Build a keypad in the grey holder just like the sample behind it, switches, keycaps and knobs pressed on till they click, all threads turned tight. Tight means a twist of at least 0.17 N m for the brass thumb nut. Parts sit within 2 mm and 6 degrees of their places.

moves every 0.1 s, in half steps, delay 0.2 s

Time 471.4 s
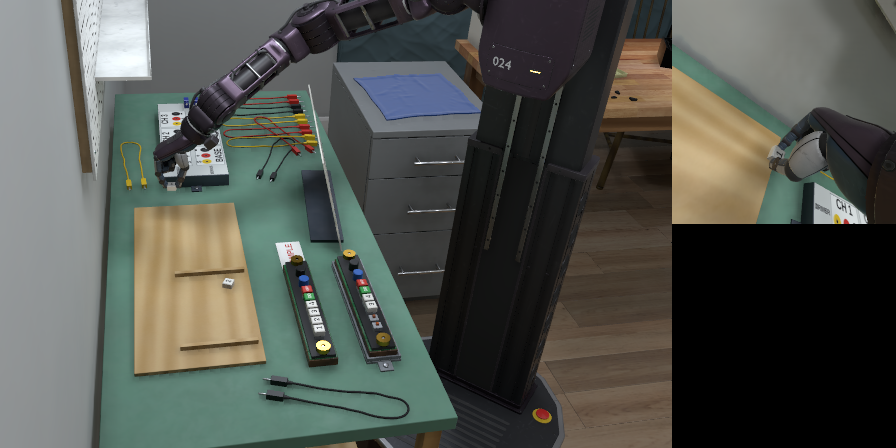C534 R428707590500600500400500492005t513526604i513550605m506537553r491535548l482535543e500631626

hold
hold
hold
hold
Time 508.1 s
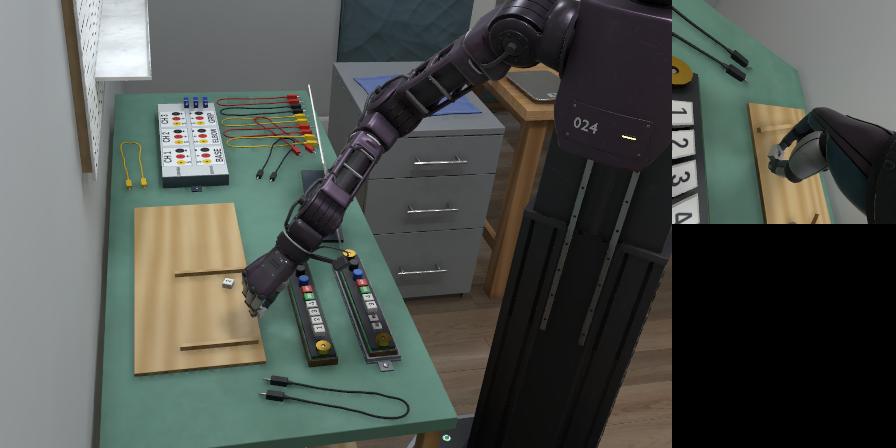C534 R481716501479596521429500429007t513525604i513550606m506537554r492536548l482534544e538645563

R466500501460584487500r499501499
R472502503453576491500
R475506504448564498500
R482510504446552503500
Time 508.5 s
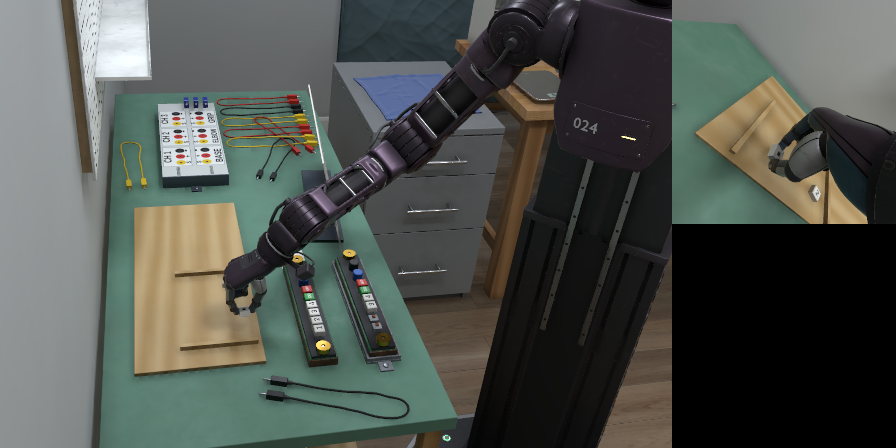C534 R474716501500600505401500483007t513525604i514551606m506537553r491536547l482535543e545656550

R490512505445532507500
R496512507444514509500
R500510506446504510500
R500510506448502510500t501510497i501489496
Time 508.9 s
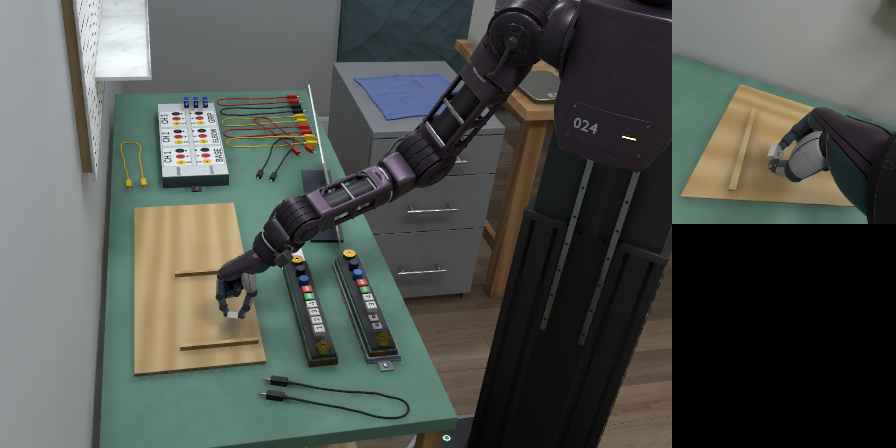C534 R471718501496594467401501515007t513525604i514551606m506537553r491536547l481535543e552661547

R503512505453500510500t501511497i501488496
R503512503457500509500
R501512503464500507500
R501512504473502506500t501510497i501490497
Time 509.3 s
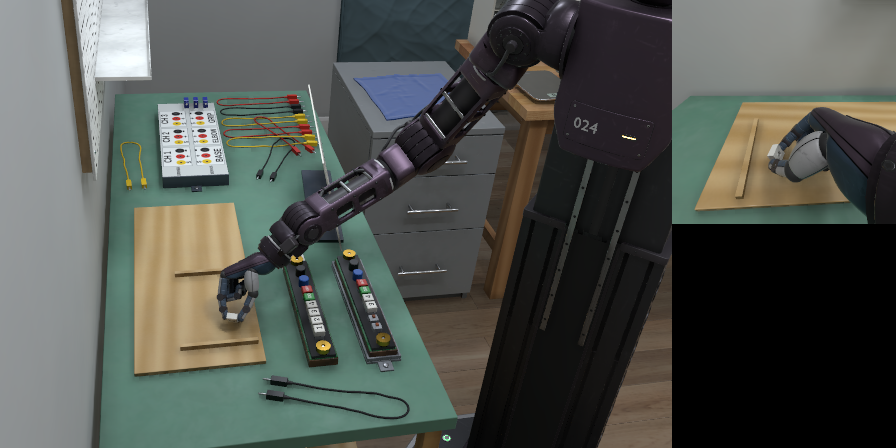C534 R471720502490576436401501516007t513525604i513550606m506537553r491536547l481535543e552658553

R501506504484500503500t501506498i501494498
R502500501t501505499i501495499m500500501r500499501l501499501
Rm500500502r500499502
Rl501499502
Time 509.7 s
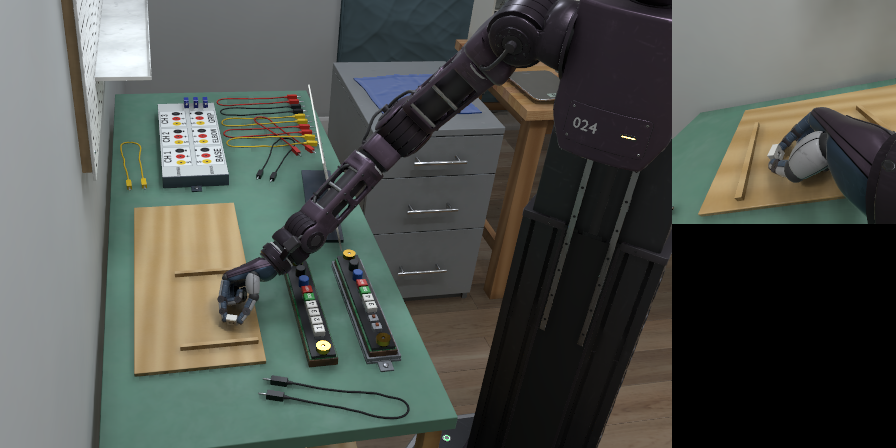C534 R471722502488564424401500516007t513525604i513551606m506537553r491536547l481535543e543651557

Rt500505499
hold
hold
R503504497496502501500
R503510499493502502500
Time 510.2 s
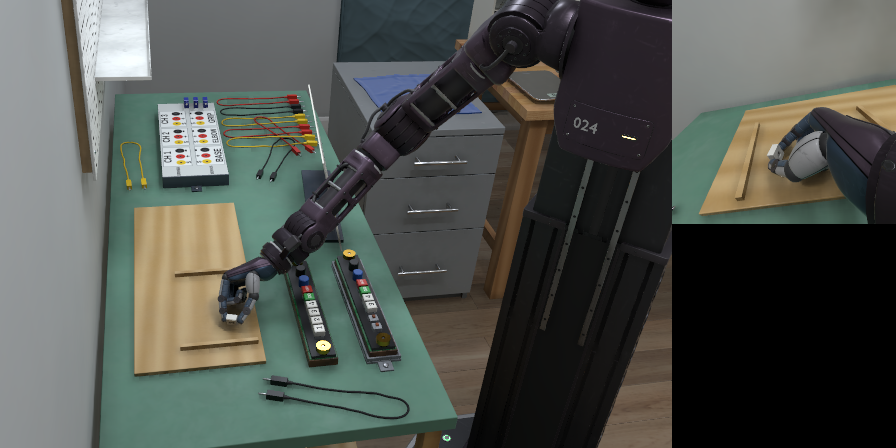C534 R471722502488564424401500516007t513524604i513551606m506537555r491535549l482534545e542651558

R500510500493500502500
R500506500495498503500
R502504501497500501500
R504504501t501506498i501493497
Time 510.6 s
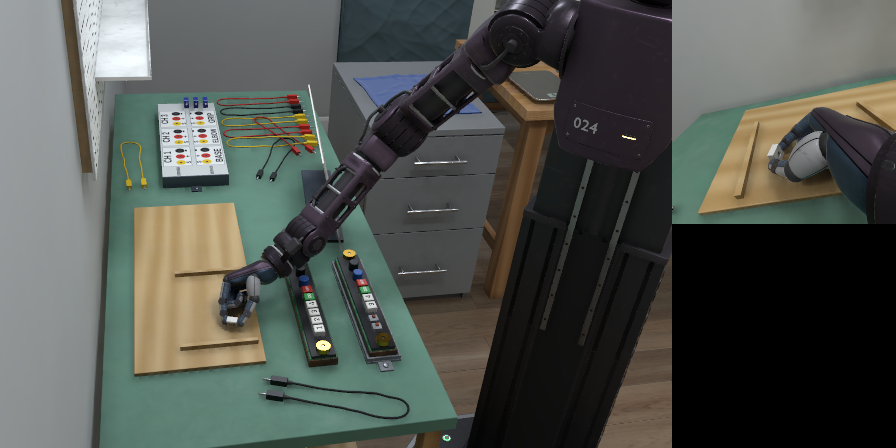C534 R471723502487561422401500516007t513524604i513551606m506537555r491535549l482534545e540651556

R504504501t501507498i501491497
Rt500509498i501491497m500500499r500500499l500500499
Rt500511497i501490497
Rt501512497i502489497m500500498r500501498
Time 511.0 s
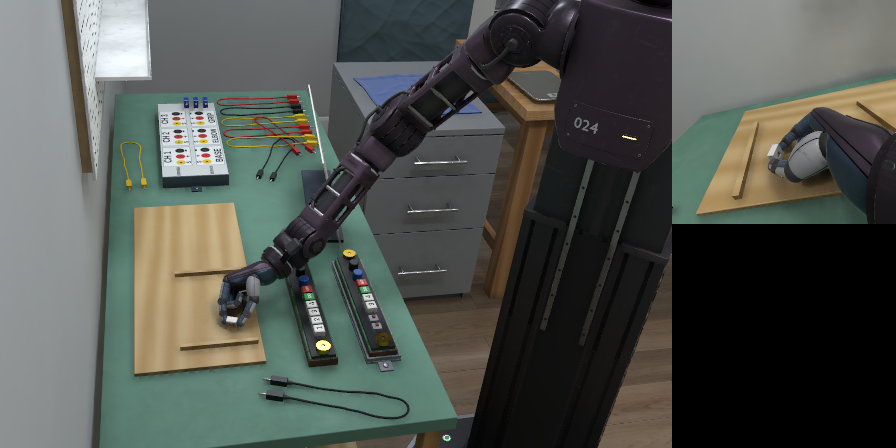C534 R471723503487560421401500516007t514524604i513551605m506537555r491535549l483534545e539650555

Ri502488496l499501499
Rt501506498i501494498
Rt500499500i500500499m500500501r500499501l500500501
Rt500498500i500502500r500499501l501500501
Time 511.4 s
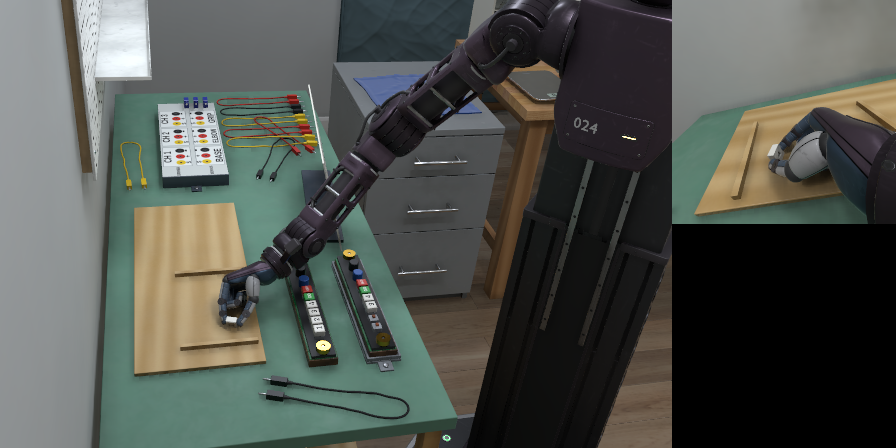C534 R470724503487560421401500516007t513525604i513551606m506537553r491536548l482534543e539650555

Rt500496500i500504500
Rt500493500i500509500m500500502r500500502l500499502
Rm500498503r500500503l500498504
Rt499498500m499499505r500499503
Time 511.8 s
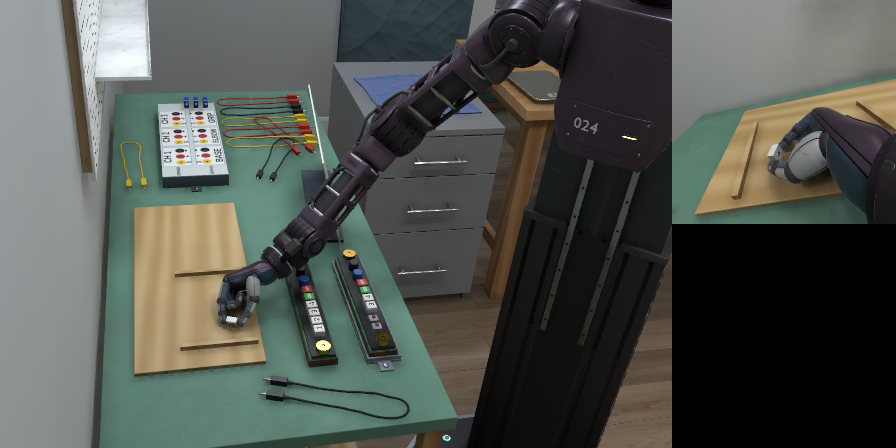C534 R470724503487560421401499516010t513522604i513553606m506537554r492535548l483535543e539650555

Ri500502500m499500505r500500502l499499504
Rm499501505r500500502l499500506
Rr500500502l499500506
Rm500500502l499501506
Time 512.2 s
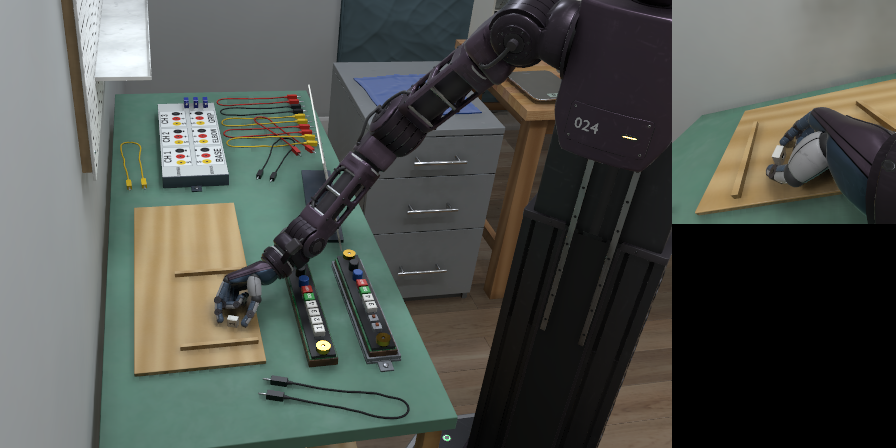C534 R471724503487561422401500516018t513518604i513561605m505536559r492535551l483533547e539650555

Rr500500502
R501504496505500497500
R502502494516500495500r500499501l498501502
R501498490530498493500
